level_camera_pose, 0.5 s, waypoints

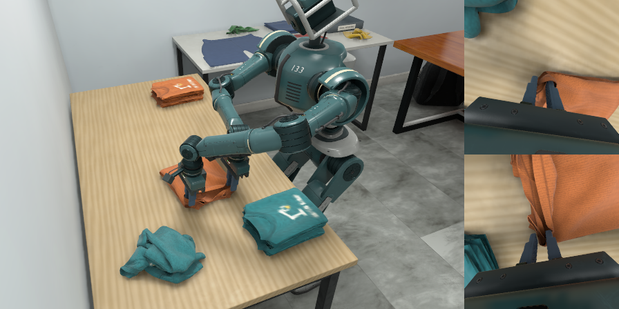R -3 799 962, -11 99 4, -47 -9 88, 18. L -138 799 889, -11 99 4, -47 -9 88, 18. Base. Camera 1619, 0 57 82, 100 0 0
R499700491489599504453491588018 L466700472489599504453491588018 B500500500

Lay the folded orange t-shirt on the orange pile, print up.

R502696485497599488452508587018 L468695467498599489451509587018
